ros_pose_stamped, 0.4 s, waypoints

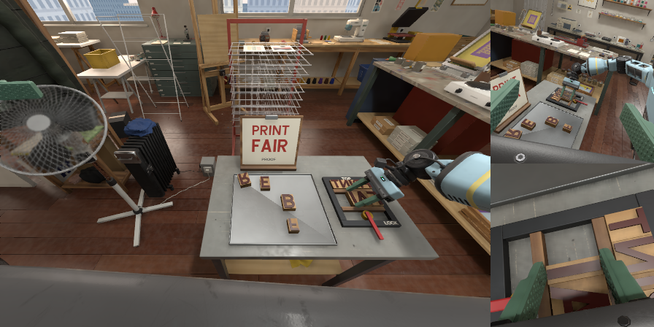R 485 -377 32, -4 60 -80, 100 6 0, 58. L 275 291 456, 36 -93 -7, -93 -36 -1, 110. Base. Camera 123 5 543, 71 4 -71, 6 -100 0
right_pose: {position: {x: 0.4847, y: -0.3770, z: 0.0325}, orientation: {x: -0.651, y: -0.689, z: -0.217, w: 0.233}}
right_gripper: {position: 0.0581}
left_pose: {position: {x: 0.2751, y: 0.2914, z: 0.4561}, orientation: {x: 0.599, y: -0.418, z: 0.565, w: 0.384}}
left_gripper: {position: 0.1100}
base: {forward: 0.0000, left: 0.0000, turn_left: 0.000}

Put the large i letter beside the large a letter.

right_pose: {position: {x: 0.4848, y: -0.3778, z: 0.0323}, orientation: {x: -0.651, y: -0.690, z: -0.217, w: 0.232}}
right_gripper: {position: 0.0731}
left_pose: {position: {x: 0.2750, y: 0.2913, z: 0.4554}, orientation: {x: 0.601, y: -0.416, z: 0.565, w: 0.382}}
base: {forward: 0.0001, left: 0.0002, turn_left: 0.000}
